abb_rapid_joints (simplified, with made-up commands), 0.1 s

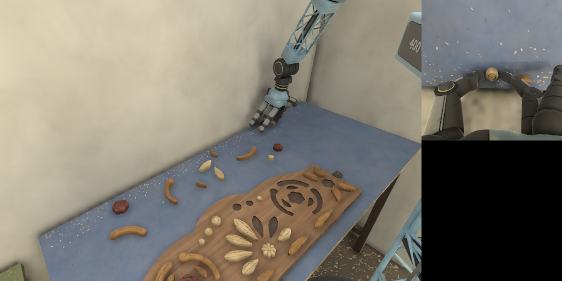R joints 78 85 15 71 -29 22 -102, 355 -702 24, 10 -6 -99, 62 79 1, 35, tips 0 -30 175, 30 124 157, 0 28 178, -30 125 157. Torso joints 851. Base. Camera 404 424 661, 19 -80 -56, -98 -21 -4
MoveAbsJ [78.1,85.5,15.2,70.8,-29.3,21.7,-102.3], v10, fine, tool0;
g_MoveTo 34.7;
Set_thumb [0.0,-29.6,175.2];
Set_index [30.3,124.3,157.2];
Set_middle [0.0,28.4,177.7];
Set_ring [-30.3,124.6,157.1];
Set_torso [850.7];
Set_base [0.0,0.0,0.0];

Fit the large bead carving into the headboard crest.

MoveAbsJ [78.3,85.7,15.4,70.6,-29.3,21.8,-102.5], v20, fine, tool0;
g_MoveTo 32.7;
Set_thumb [0.0,-27.6,175.8];
Set_index [30.3,124.4,157.1];
Set_middle [0.0,25.9,177.7];
Set_ring [-30.3,125.3,156.9];
